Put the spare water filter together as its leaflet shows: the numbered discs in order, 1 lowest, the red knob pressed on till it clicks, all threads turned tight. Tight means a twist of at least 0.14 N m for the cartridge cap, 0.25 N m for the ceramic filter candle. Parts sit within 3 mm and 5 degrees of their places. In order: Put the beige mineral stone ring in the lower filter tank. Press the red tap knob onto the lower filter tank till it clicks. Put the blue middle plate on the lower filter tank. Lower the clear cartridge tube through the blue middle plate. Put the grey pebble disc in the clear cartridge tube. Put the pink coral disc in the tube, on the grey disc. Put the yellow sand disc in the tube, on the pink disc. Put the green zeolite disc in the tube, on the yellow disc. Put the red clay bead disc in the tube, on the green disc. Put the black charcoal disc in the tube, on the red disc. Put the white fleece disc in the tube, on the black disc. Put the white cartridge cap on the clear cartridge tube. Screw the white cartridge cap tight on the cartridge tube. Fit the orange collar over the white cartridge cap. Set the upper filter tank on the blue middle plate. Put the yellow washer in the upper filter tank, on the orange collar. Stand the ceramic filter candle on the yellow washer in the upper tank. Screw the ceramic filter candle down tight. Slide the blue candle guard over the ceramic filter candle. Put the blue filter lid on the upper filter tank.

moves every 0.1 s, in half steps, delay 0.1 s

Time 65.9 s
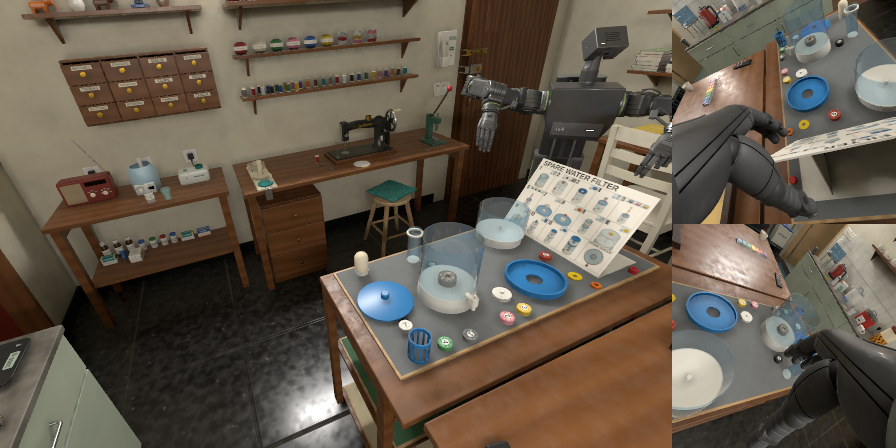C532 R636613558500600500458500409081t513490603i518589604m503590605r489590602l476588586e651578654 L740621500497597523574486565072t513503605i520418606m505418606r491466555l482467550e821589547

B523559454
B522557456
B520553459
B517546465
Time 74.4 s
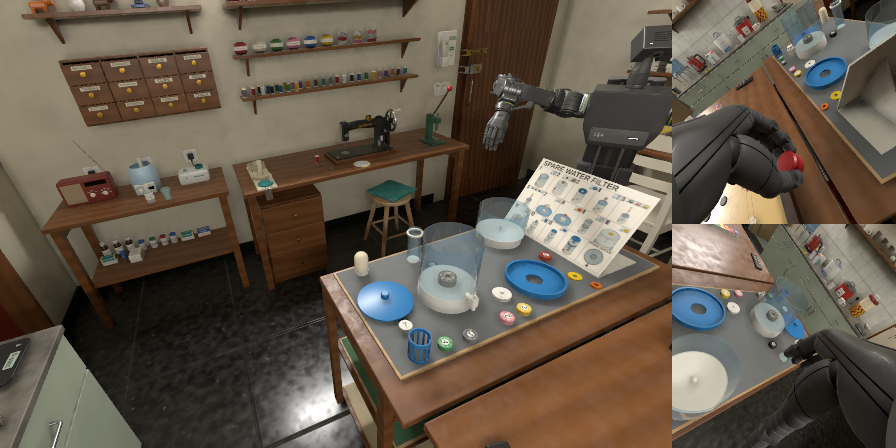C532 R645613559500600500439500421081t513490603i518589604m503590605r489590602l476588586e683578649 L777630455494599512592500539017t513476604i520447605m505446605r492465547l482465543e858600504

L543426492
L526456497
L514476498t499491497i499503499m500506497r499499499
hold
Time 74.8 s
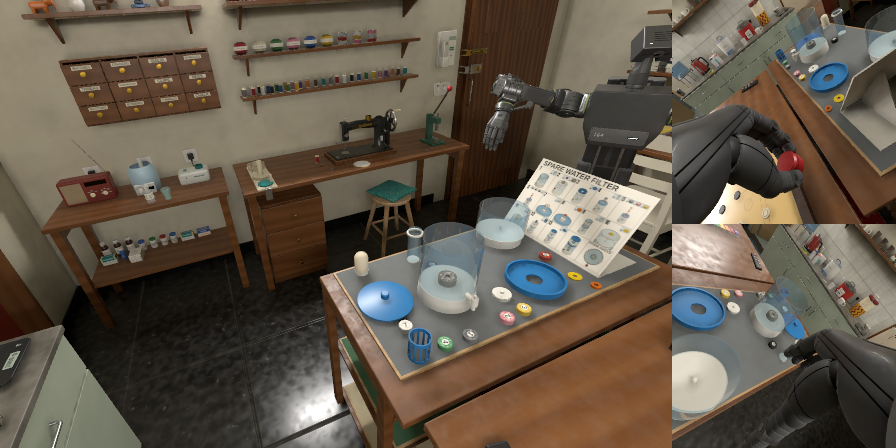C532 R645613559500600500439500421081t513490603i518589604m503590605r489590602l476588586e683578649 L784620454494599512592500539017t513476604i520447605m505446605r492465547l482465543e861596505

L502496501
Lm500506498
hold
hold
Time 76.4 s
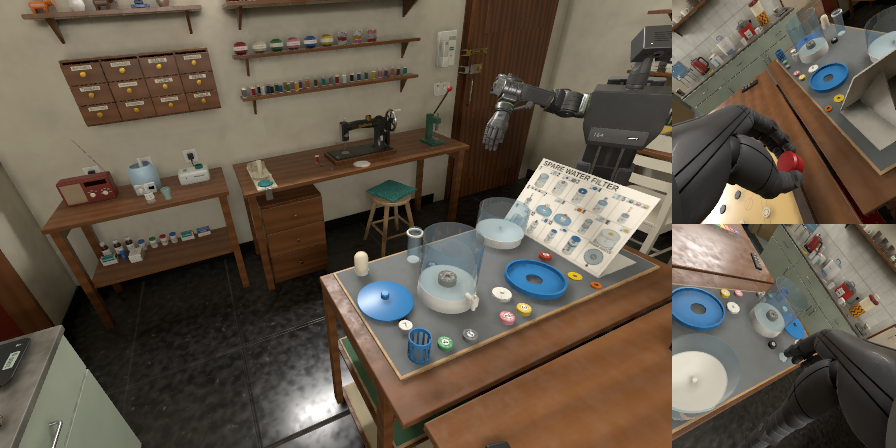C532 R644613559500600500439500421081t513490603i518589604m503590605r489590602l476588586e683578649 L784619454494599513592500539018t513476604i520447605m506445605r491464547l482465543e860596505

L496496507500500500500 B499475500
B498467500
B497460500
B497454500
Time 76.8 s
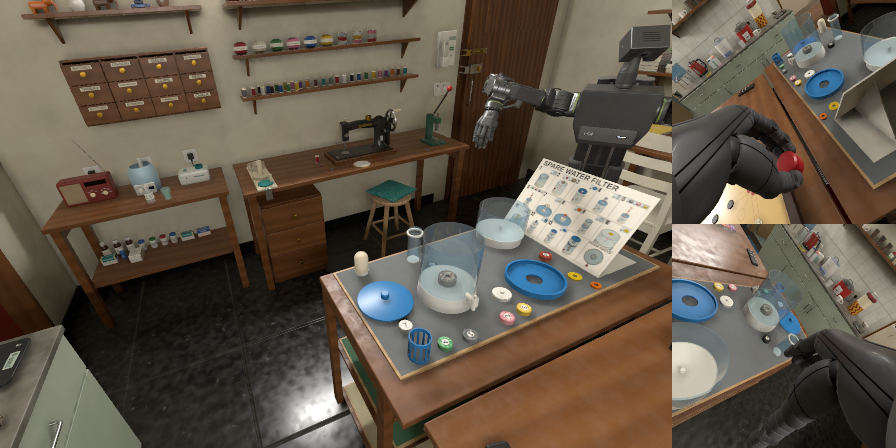C532 R635613567500600500439500421081t513490603i518589604m503590605r489590602l476588586e675578656 L775619462494599513592500539018t513476604i520447605m506445605r491464547l482465543e853596512

B497448500
B496443500
B496438500
B496435500
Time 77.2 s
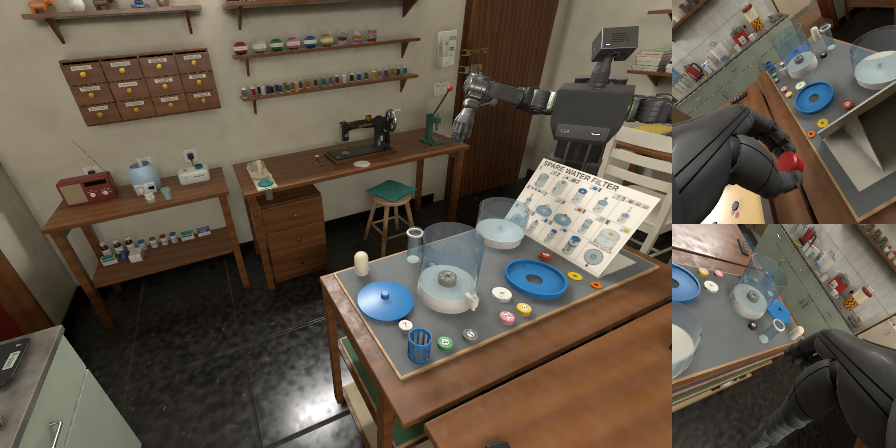C532 R618613582500600500439500421081t513490603i518589604m503590605r489590602l476588586e659578671 L757619477494599513592500539018t513476604i520447605m506445605r491464547l482465543e836596527

B496434500
B496434500
B496434500
B496435500
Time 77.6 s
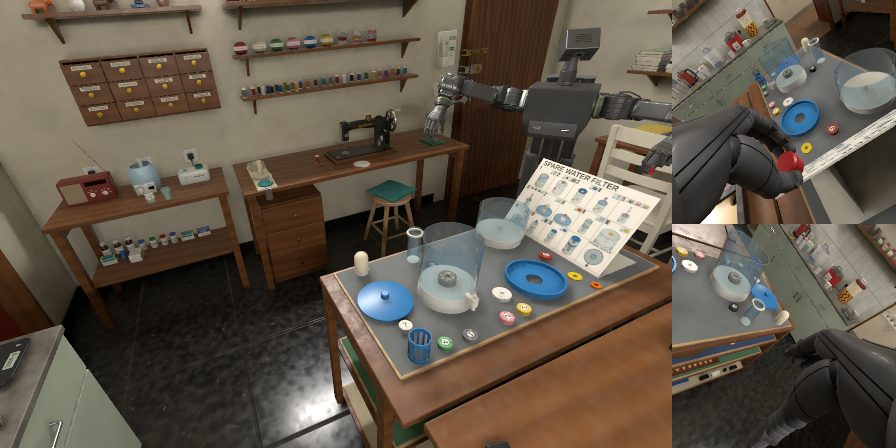C532 R596613602500600500439500421081t513490603i518589604m503590605r489590602l476588586e637578690 L735619497494599513592500539018t513476604i520447605m506445605r491464547l482465543e815596546

B496437500
B496440500
B496445500
B497451500
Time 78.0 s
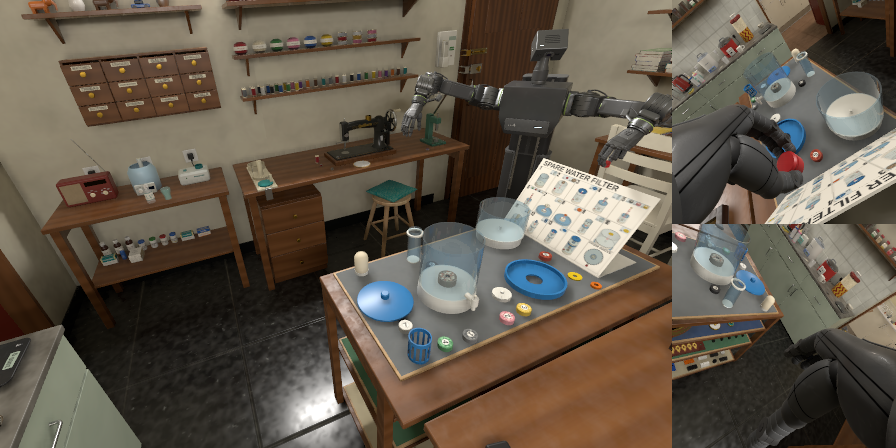C532 R575613620500600500439500421081t513490603i518589604m503590605r489590602l476588586e616578708 L714619515495599513592500539018t513476604i520447605m506445605r491464547l482465543e794596564

B497457500
B498464500
B498472500
B499480500
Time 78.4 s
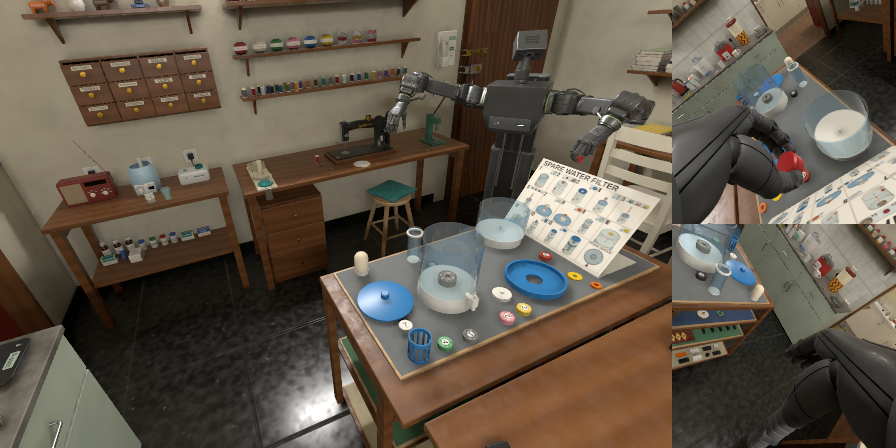C532 R562613632500600499439500421081t513490603i518589604m503590605r489590602l476588586e602578721 L701619527495599513592500539018t513476604i520447605m506445605r491464547l482465543e779596577

B499488500
Lt502491497 B500495500
B503498500
B507498500
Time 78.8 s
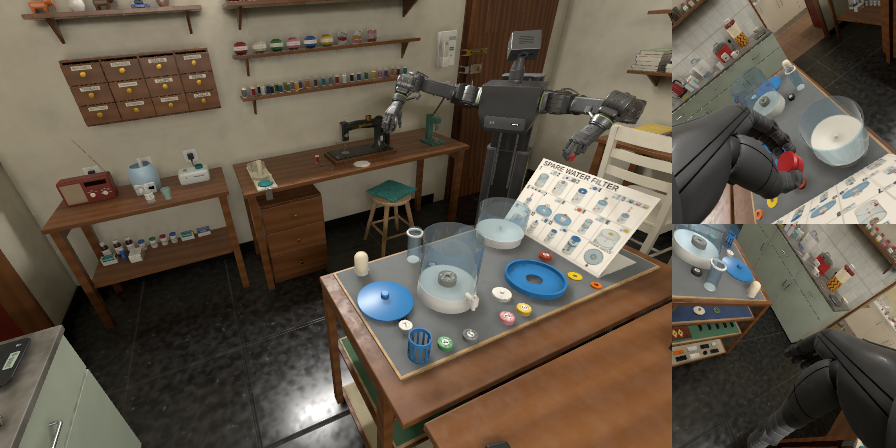C532 R559613635500600500439500421081t513490603i518589604m503590605r489590602l476588586e597578725 L698619530494599513592500539018t513476604i520447605m506445605r491464547l482465543e775596581

B512495500
B517493500
Lt499491498 B521491500
B525489500
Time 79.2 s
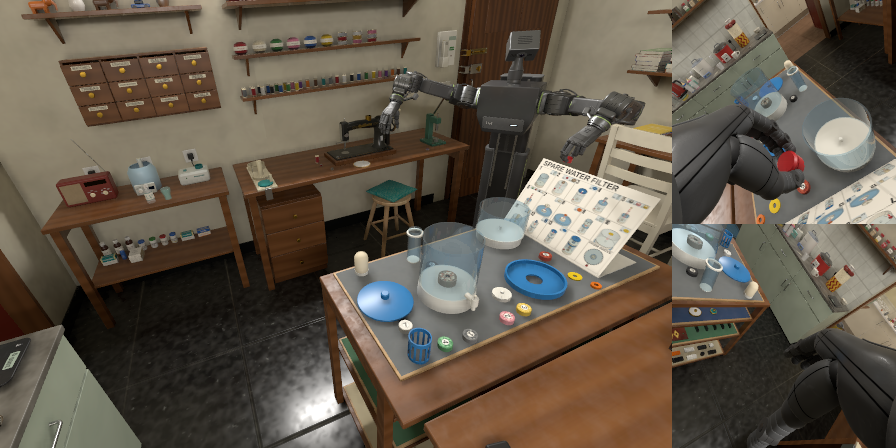C532 R553613632500600500439500421081t513490603i518589604m503590605r489590602l476588586e593578722 L693619527494599513592500539018t514476604i520447605m506446605r491464547l482465543e770596578

B529487500
B533485500
B537484500
B541482500
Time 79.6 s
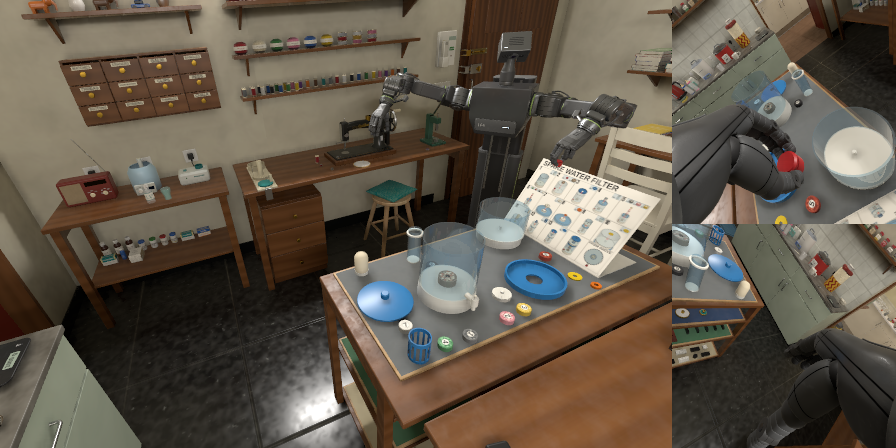C532 R541613625500600500439499421081t513490603i518589604m503590605r489590602l476588586e581578716 L680619520494599513592500539018t513477604i520447605m506446605r491464547l482465543e758596572

B544481499
B546480499
B549479500
B552477500
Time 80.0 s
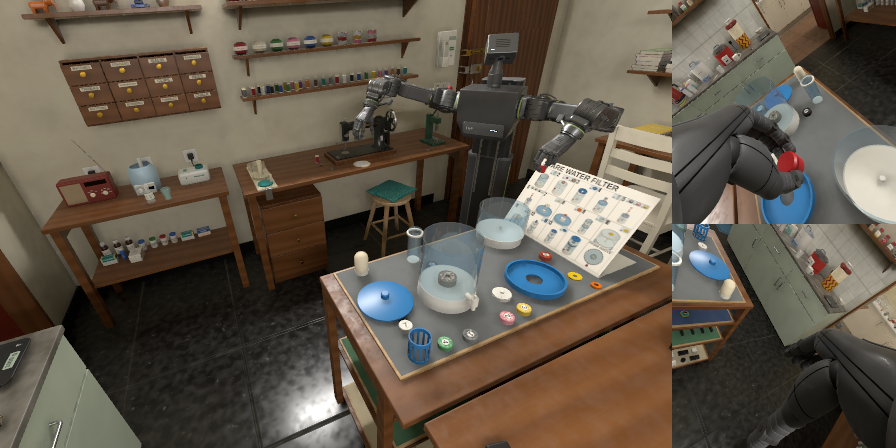C532 R522613615500600500439500421081t513490603i518589604m503590605r489590602l476588586e563578706 L661619510494599513592500538018t513477604i520447605m506446605r491464547l482465543e740596562

B553476500
B555476499
B557476499
B558475500
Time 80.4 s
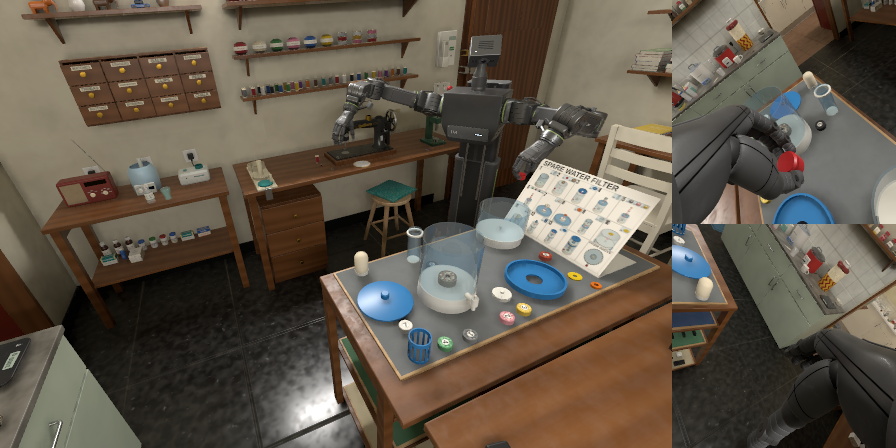C532 R499613603500600500439500421081t513490603i518589604m503590605r489590602l476588586e540578694 L637619497494599513592500538018t513477604i520447605m506446605r491464547l482465543e717596550

B558475500
B558475500
B558475499
B557474499
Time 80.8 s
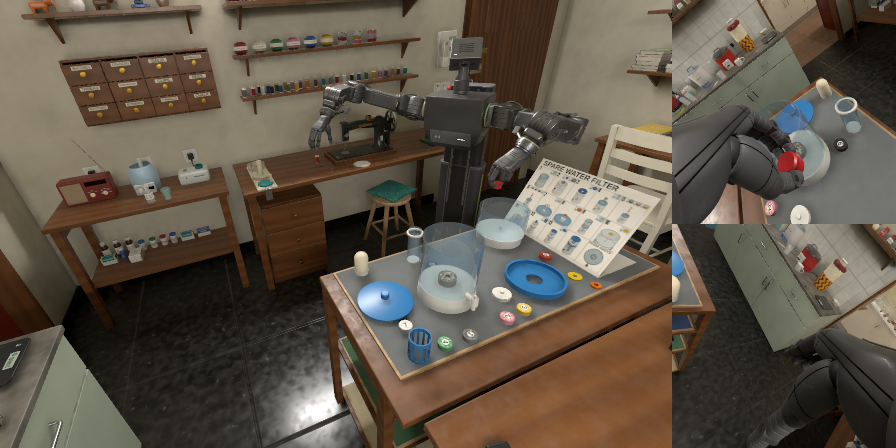C532 R474613589500600500439500421081t513490603i518589604m503590605r489590602l476588586e516578681 L613619484494599513592500538018t513477604i520447605m506446605r491464547l482465543e693596536

B557475500
B556476500
B554476499
B552477499
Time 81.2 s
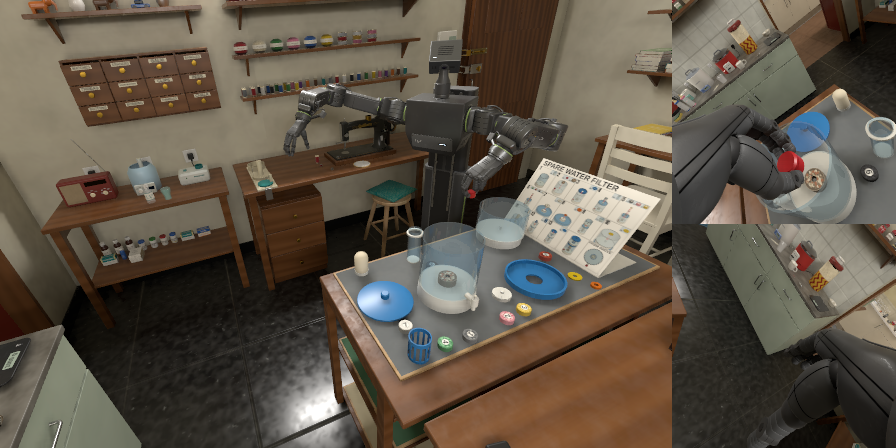C532 R450613577500600500438500421081t513490603i518589604m503590605r489590602l476588586e492578669 L589619471494599513592500538018t513477604i520447605m506446605r491464547l482465543e669596524

Lt498491498m499507497 B550478500
B547479500
B545481500
B542482500
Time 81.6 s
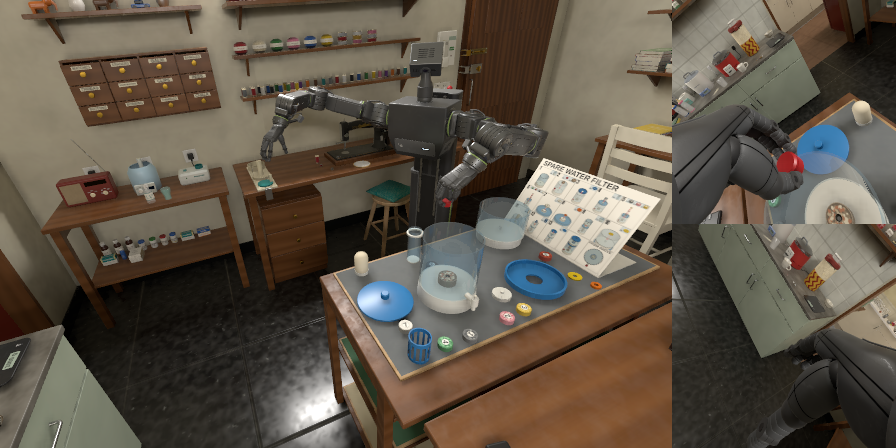C532 R429613566500600500438500421081t513490603i518589604m503590605r489590602l476588586e471578658 L568619460495599513592500538018t512477604i520447605m505446605r491464547l482465543e647596512

B538483500
B534485500
B531487499
Lt501490498i500502500m500506498 B527488499
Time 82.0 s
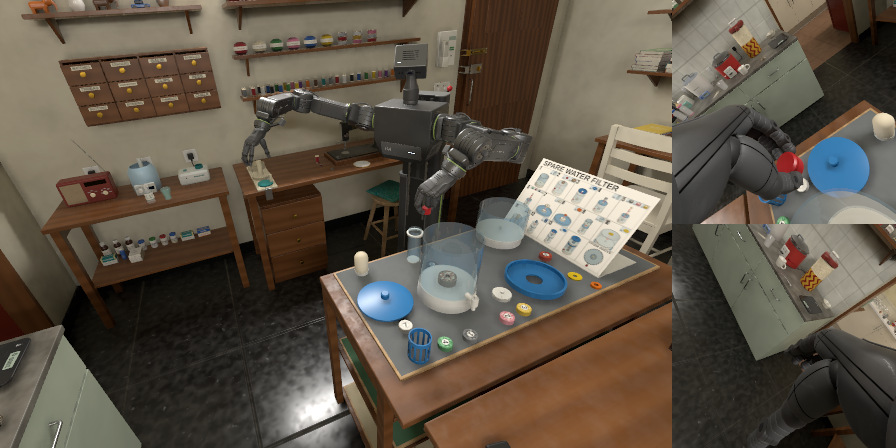C532 R413613558500600500438500421081t513490603i518589604m503590605r489590602l476588586e454578649 L552619452495599513593500538018t512477604i520448605m505446605r491464547l482465543e631596503

B522490500
B518492500
B514494500
B509496500
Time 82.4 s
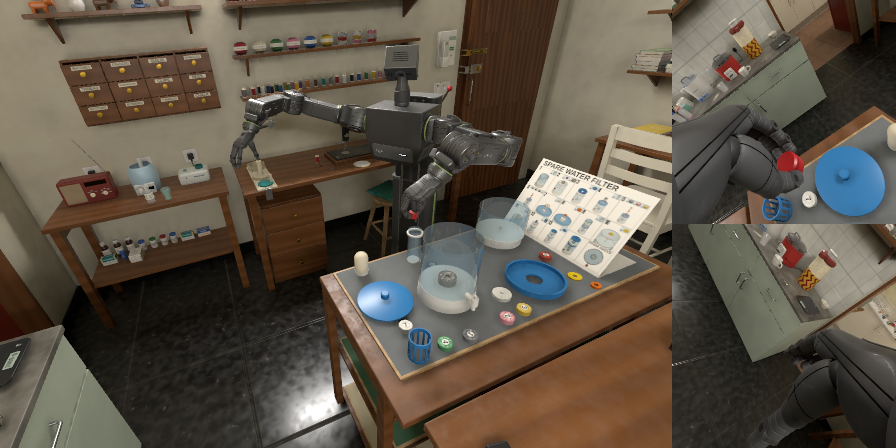C532 R404613553500600500438500421081t513490603i518589604m503590605r489590602l476588586e444578644 L543619447495599513593500538018t513476604i520447605m505446605r491464547l482465543e621596498

B504498500
hold
hold
hold
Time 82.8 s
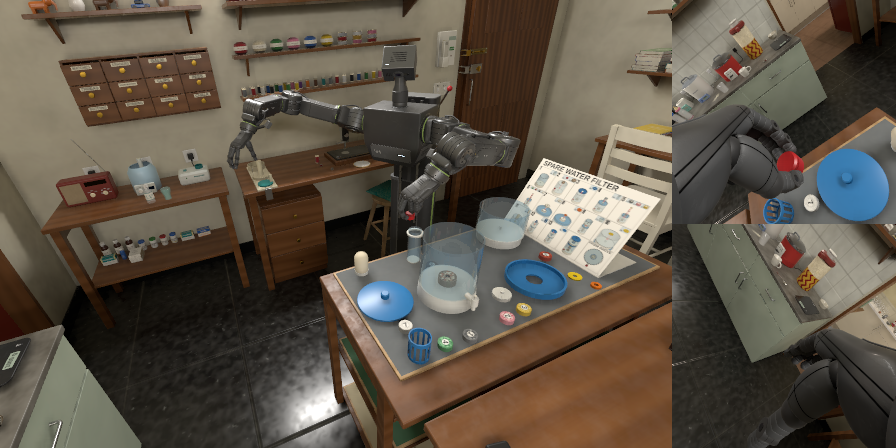C532 R403613553500600500438500421081t513490603i518589604m503590605r489590602l476588586e442578643 L541619447494599513593500538018t513476604i520447605m505446605r491464547l482465543e619596497

hold
L502502499
L517508493
L534518482
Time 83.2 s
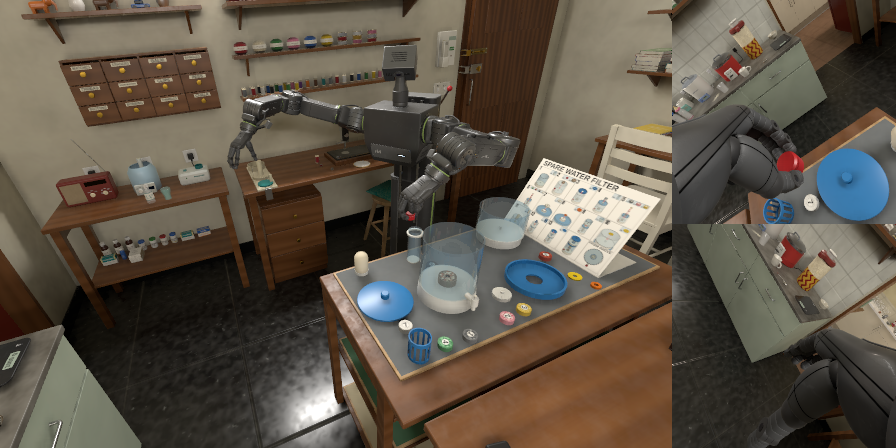C532 R403613552500600500438500421081t513490603i518589604m503590605r489590602l476588586e442578642 L541619446495599513593500538018t513476604i520447605m505446605r491464547l482465543e618596497

L556536463
L573554445
L584568431
L589574426t499489497i499504499m500507497
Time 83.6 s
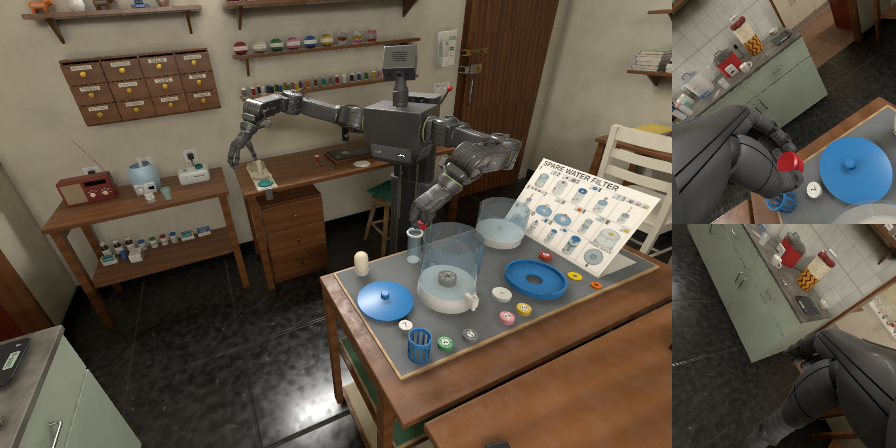C532 R403613553500600500438500421081t513490603i518589604m503590605r489590602l476588586e442578643 L550625440494599513593500538018t513476604i520447605m505446605r491464547l482465543e620598497

L589580426t499488496i499505498m500508496
L590584432499498498500t499486496i499506498m500509496
L594590445
L597596461t500486496i500504499
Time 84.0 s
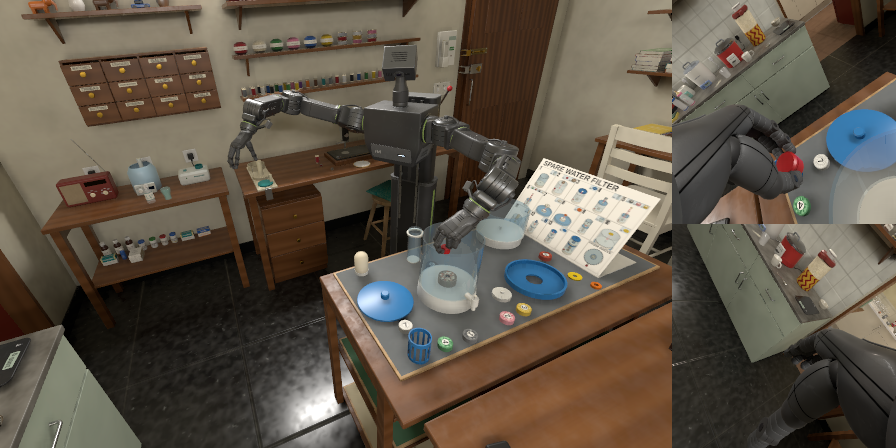C532 R403613552500600500438500421081t513490603i518589604m503590605r489590602l476588586e442578643 L564638428494599513592500538017t512476604i520448605m505446604r491464547l482465543e618602497

L599602481
L598604498
L589608511e534540515
L576606517e532536518
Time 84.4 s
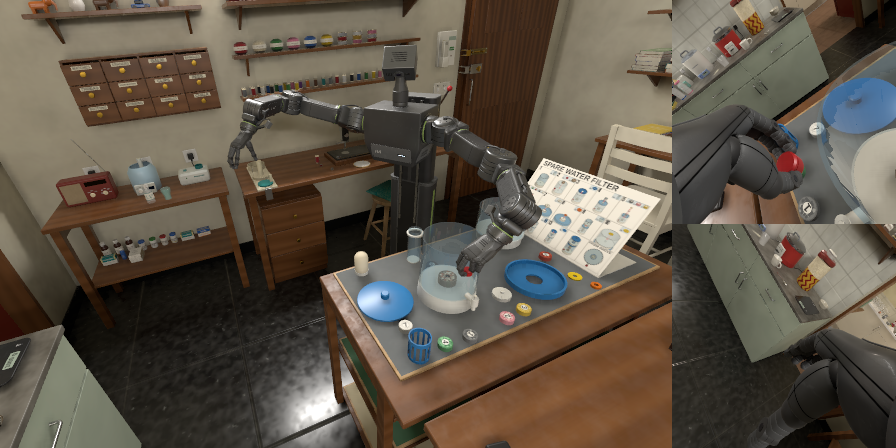C532 R403613552500600500438500421081t513490603i518589604m503590605r489590602l476588586e442578643 L579655424494599513592500538017t512476604i520448605m505446604r491464547l482465543e618608497

L553594518
L531576514
L515548508
hold
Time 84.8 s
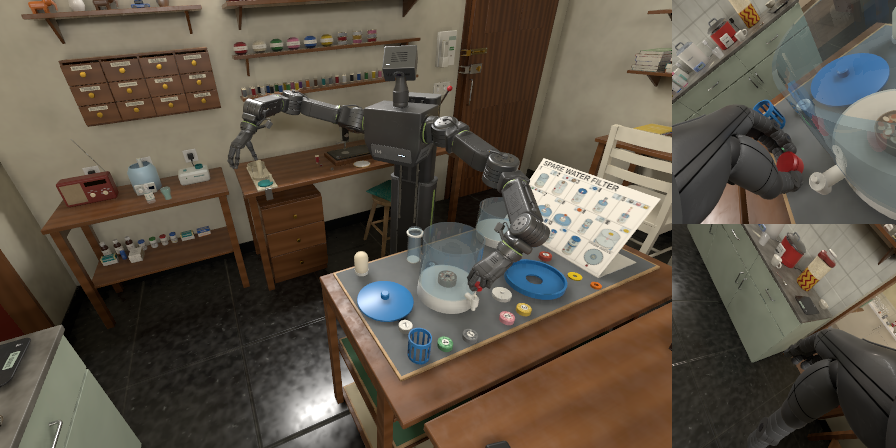C532 R403613552500600500438500421081t513490603i518589604m503590605r489590602l476588586e442578642 L588669426495599513592500538017t512476604i520448605m505446604r491464547l482465543e623614499

hold
hold
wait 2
Lt501486496i499505499m500508497
hold
